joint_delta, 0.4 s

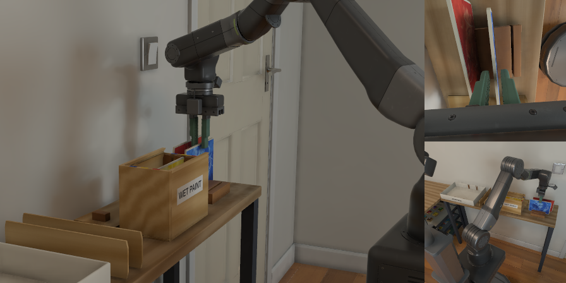R joints 9 56 53 0 71 72, 694 -167 134, -1 0 -100, -99 -16 1, 16. Torso joints 467. Camera -145 1172 460, 50 -84 -20, -86 -52 2

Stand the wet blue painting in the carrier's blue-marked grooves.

R500500500500500500484
